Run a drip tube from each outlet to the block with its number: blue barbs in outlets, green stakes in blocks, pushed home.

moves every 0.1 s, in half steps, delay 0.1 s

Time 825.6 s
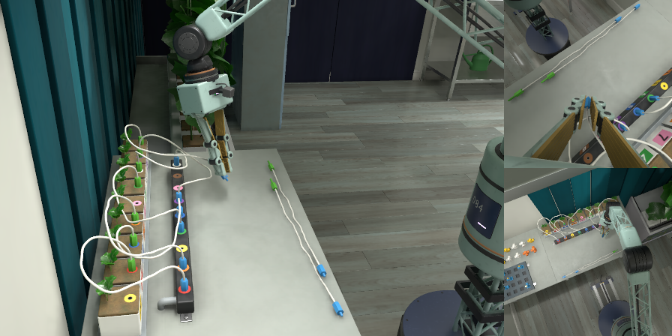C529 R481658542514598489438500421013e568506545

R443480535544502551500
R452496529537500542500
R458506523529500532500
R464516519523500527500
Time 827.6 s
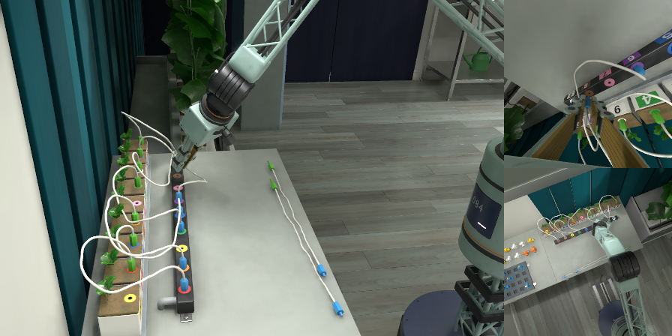C529 R454667556457582537436502423013e567508530

R498520500
R500518500
R502522500496500501500
R502530500494500501500
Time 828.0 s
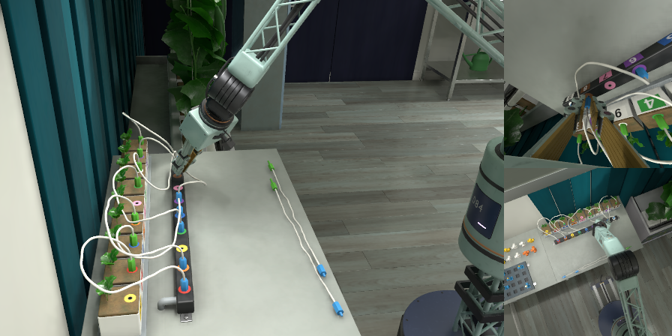C529 R454671555457582537436502423013e565510530

R502534500494500500500
R502538500495500495500
R502540500496500491500
R502542500
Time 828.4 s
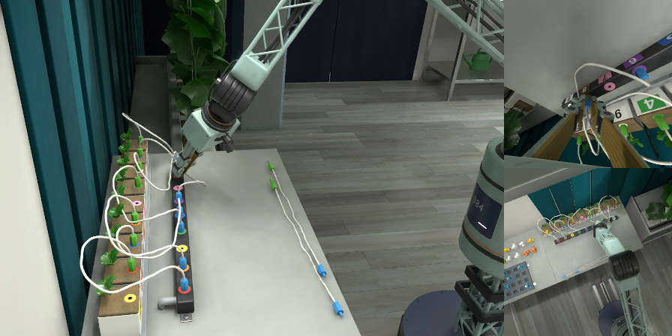C529 R454672556456582536436500423013e565511530

R502542500
R502532500
R502522501495500495500
R502510501498500499500
